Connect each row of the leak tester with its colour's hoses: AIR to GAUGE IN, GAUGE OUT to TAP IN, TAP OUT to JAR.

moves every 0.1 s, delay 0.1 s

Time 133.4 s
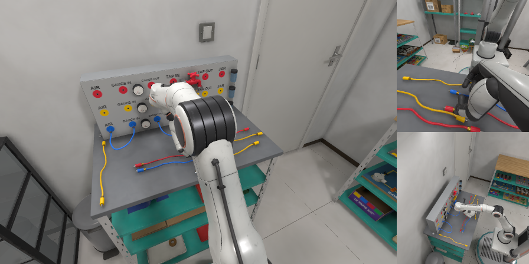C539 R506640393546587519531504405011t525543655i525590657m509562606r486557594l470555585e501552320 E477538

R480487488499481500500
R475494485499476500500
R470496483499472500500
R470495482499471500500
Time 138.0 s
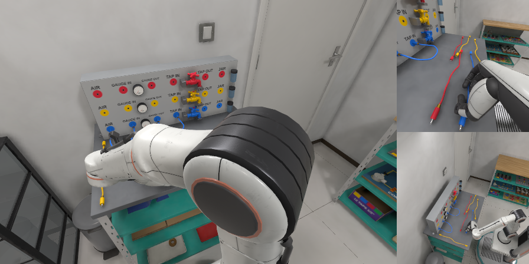C539 R459649370483589543595504530010t525544655i525589656m509562606r486557594l470555585e511536280 E477538

hold
hold
R500498501
R500492502i499502501
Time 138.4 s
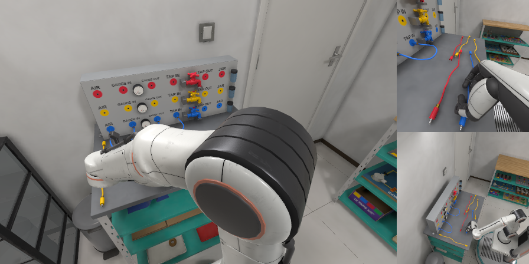C539 R459649370483589543595504530011t524544655i525590657m509562606r486557594l470555585e511536280 E477538

R501481501i500501500
R502472498i500500499
R503467499498494502500t501500500
R504469502496487503500i500499500
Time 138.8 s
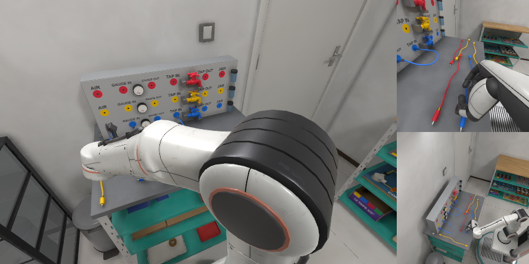C539 R459639370481589541594505533011t523544655i525590656m509562606r486557594l470555585e518535275 E477538

R506478506494480504500
R505490508493474504500
R504496508494470505500
R503497505495470505500
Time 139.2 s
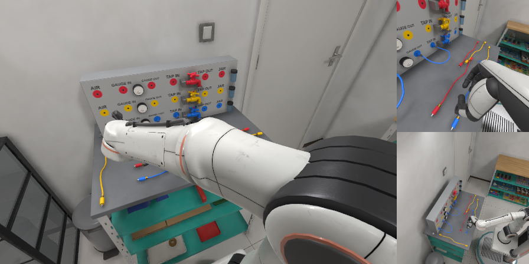C539 R459633372463591521576516563011t524544655i525590657m509562606r486557594l470555585e530535265 E477538

R502499504497471504500
R499503503498473503500
R498506501500475503500
R497507500502476504500
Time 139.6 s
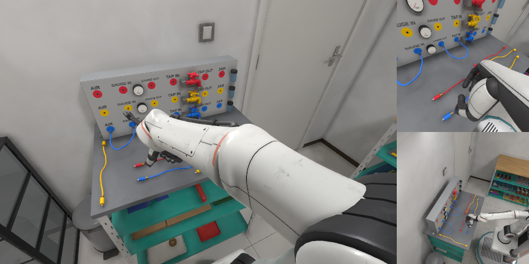C539 R458634372454589501543522588011t524544655i525590657m509562606r486557594l470555585e531536258 E477538

R497507498503478504500
R497507496504481503500
R496506495505483502500
R495506494505484502500
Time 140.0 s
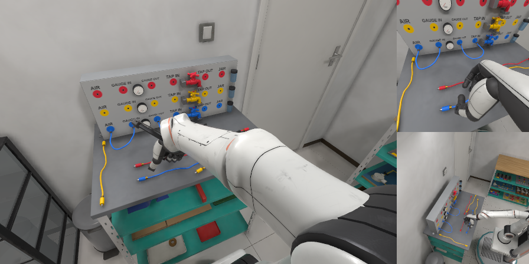C539 R456636370452587491514518597011t524544655i525590657m509562606r486557594l470555585e530536257 E477538

R495506493505484502500
R495505492505485502500
R495503492505485502500
R496502490504485502500
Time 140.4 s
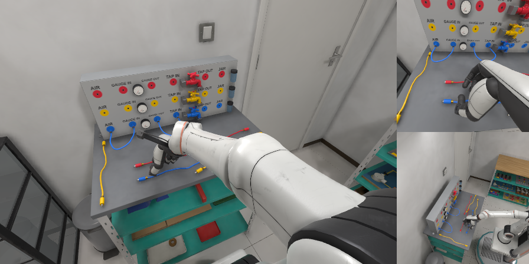C539 R454638367453587487491510599011t524544655i525590657m509562606r486557594l470555585e529536257 E477538

R498501489504486502500
R499500489504487502500
R499501490504488502500
R500502492503490502500
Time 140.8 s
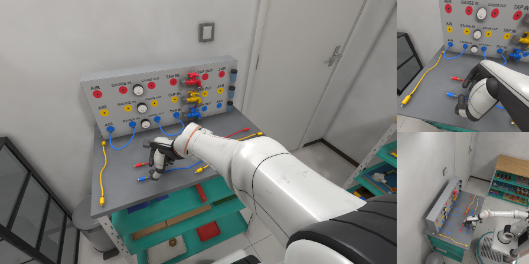C539 R454638363454587484471503596011t524544655i525590657m509562606r486557594l470555585e528537256 E477538

R500504495502494502500
R500506498501497502500
R500505499
hold
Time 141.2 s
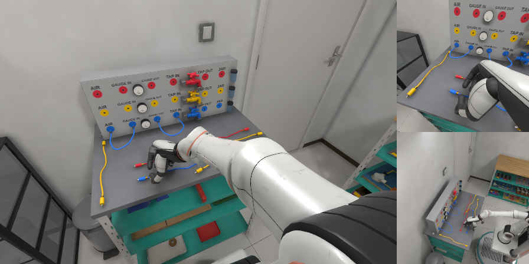C539 R454641361453587483465500594011t524544655i525590657m509562606r486557594l470555585e527536257 E477538

R501500499500500500500
hold
hold
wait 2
R493503500500501500500
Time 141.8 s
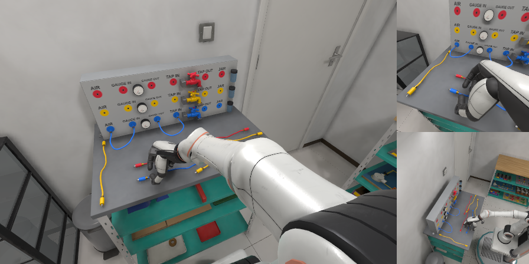C539 R454641361454587483465500594011t524544655i525590657m509562606r486557594l470555585e527536257 E477538

R486506500500502500500
R483508499501502501500
R485508499501502501500
R490510499
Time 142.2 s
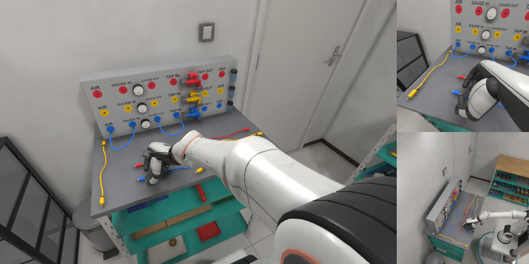C539 R448644361453587484467500595011t524544655i525590657m509562606r486557594l470555585e527536260 E477538

R494511500
R498510500
R500507500
hold
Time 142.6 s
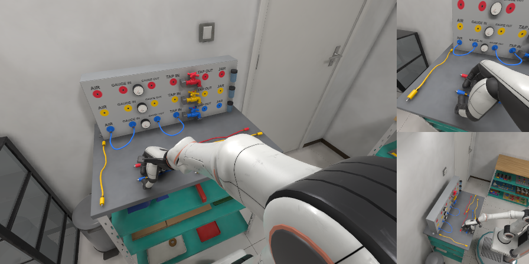C539 R446648361453587484468500595011t524544655i525590657m509562606r486557594l470555585e526535264 E477538

hold
hold
R500501500
R500502500
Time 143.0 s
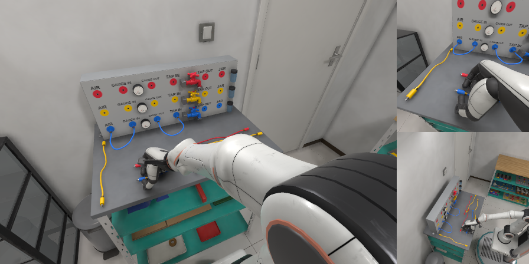C539 R446649361453587485468499595011t525544654i525590657m509562606r486557594l470555585e526535264 E477538

R501503499
R501504499
Rt499504500i500495500
R500503499
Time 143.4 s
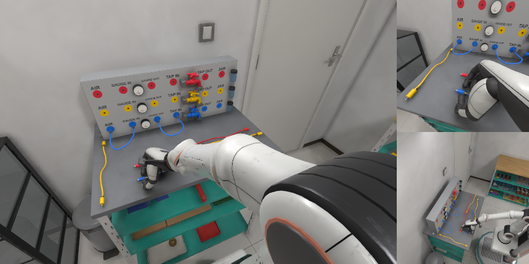C539 R446649361453587485468499595009t525544654i525589656m509562606r486557594l470555585e526535265 E477538

hold
R500502500t499502501i501496501
Rt499502501i501496501
Ri501495500
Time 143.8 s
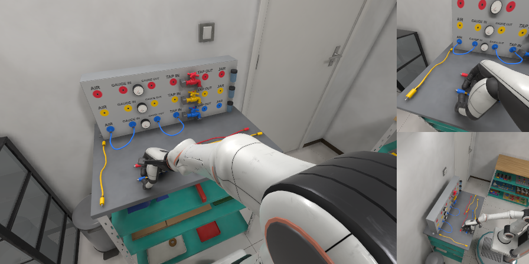C539 R446649361453587485468499595003t526548654i526583657m509562605r486557594l470555585e526535265 E477538

R500503499t499503500i500495500
Rt499504500i500495500
Rt499501500i500498499
Rt499506497i501494496m500500496r500500497l500501497
R500502499t500511495i502490494m500499495r500500496l501500496
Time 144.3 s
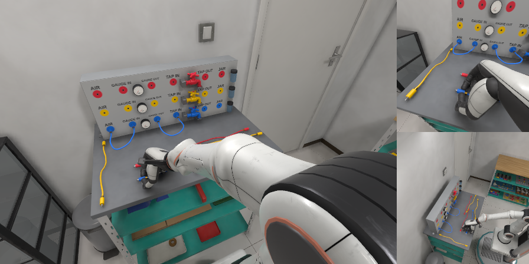C539 R446649361453587485468499595000t526549654i526579657m509562605r486557594l470555584e526535265 E477538

Rt500512495i502489494r500500496l501501496
Rt500512496i502489495m500500495r500500496l501501496
Rm500500495r500500496
Ri502489494m500500496r500501496l500501497
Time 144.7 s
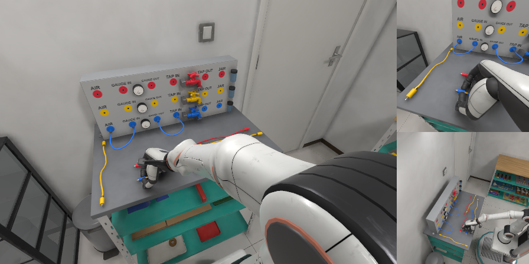C539 R446649361453587485468500595000t526550653i527578656m509561598r486557588l470557579e526535264 E477538

R500502500t501513495m500500496r500501496l500501497
Rm500500496r500501496l500501497
Rt500512495m500500496r499501496l500501497
R499494501500500501500m500501497l500501497
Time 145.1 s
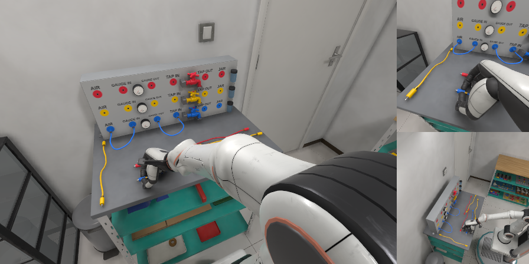C539 R446649361453587485468499595000t526550654i527578656m509561593r486558583l470558575e526535265 E477538

R496481502499500502500m500501497r499502498
R494465503497501504500t501511495i501490495m500502498r500502498l500501498
R493452504494502505500t501509496i501492496m500502498
R496446505491503503500t502511495i502490495r500502499
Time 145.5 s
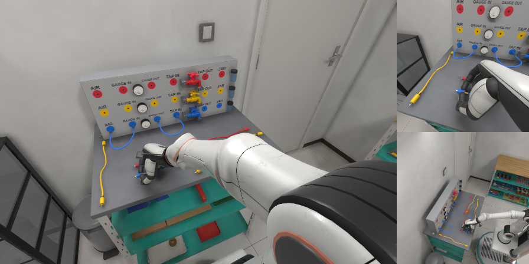C539 R443639362449584483469501595000t524550654i526578656m509563589r486560580l469559572e528536259 E477538

R501445505489505501500t502513494i502489494
R506446505488507498500
R512447506488511495500
R517449508488515493500
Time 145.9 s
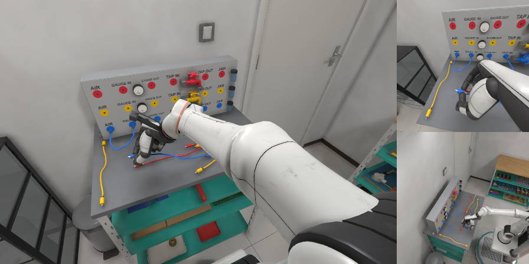C539 R444615363446580475479516596000t525551654i526578656m509564589r486561579l469560572e530537255 E477538

R520449509490519491500
R522450509492521490500
R521452510495523490500
R519455511497524490500
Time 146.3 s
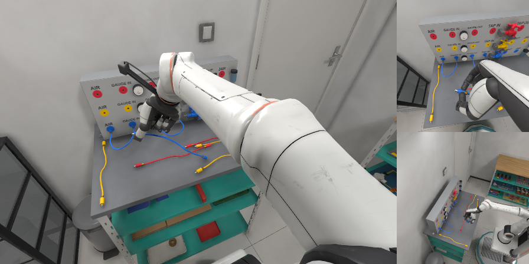C539 R452594367449583479510530595000t525551654i526578656m509564589r486561579l469560572e531537254 E477538

R516460511499524490500
R515464511501525491500
R515470512503525492500
R516475514504525493500
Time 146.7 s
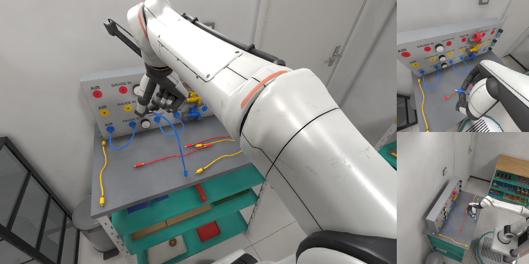C539 R460578373455589498548526584000t525551654i526578656m509564589r486561579l469560572e531536259 E477538

R519484515505524493500
R523491517505524493500
R528498518506524493500
R532503520507524492500
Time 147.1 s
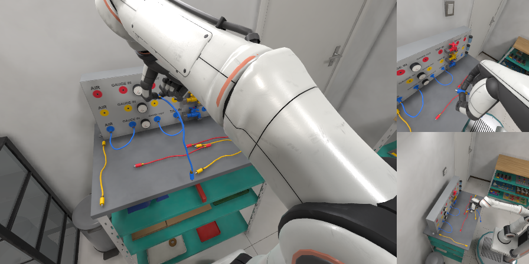C539 R469571381467592519577514562000t525551654i526578656m509564589r486561579l469560572e528535264 E477538

R535506522508524491500
R538508525508524490500
R542509529508523490500
R545509533508523489500
